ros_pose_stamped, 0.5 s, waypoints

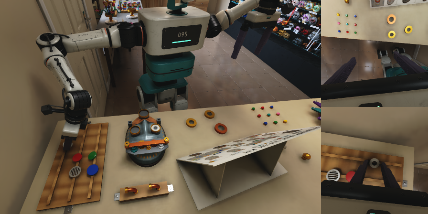R 326 -593 39, -12 -44 -89, -97 23 2, 46. L 330 241 313, 0 0 -100, 0 -100 0, 128. Base. Camera 791 -383 610, -65 29 -70, 38 93 4
right_pose: {position: {x: 0.3261, y: -0.5934, z: 0.0390}, orientation: {x: 0.606, y: -0.760, z: 0.139, w: 0.189}}
right_gripper: {position: 0.0458}
left_pose: {position: {x: 0.3300, y: 0.2406, z: 0.3135}, orientation: {x: 1.000, y: 0.000, z: 0.000, w: 0.001}}
left_gripper: {position: 0.1280}
base: {forward: 0.0000, left: 0.0000, turn_left: 0.000}

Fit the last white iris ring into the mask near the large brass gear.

right_pose: {position: {x: 0.3247, y: -0.5990, z: 0.0278}, orientation: {x: 0.607, y: -0.761, z: 0.141, w: 0.183}}
right_gripper: {position: 0.0308}
left_pose: {position: {x: 0.3300, y: 0.2405, z: 0.3135}, orientation: {x: 1.000, y: 0.000, z: 0.000, w: 0.000}}
base: {forward: -0.0001, left: -0.0001, turn_left: 0.000}
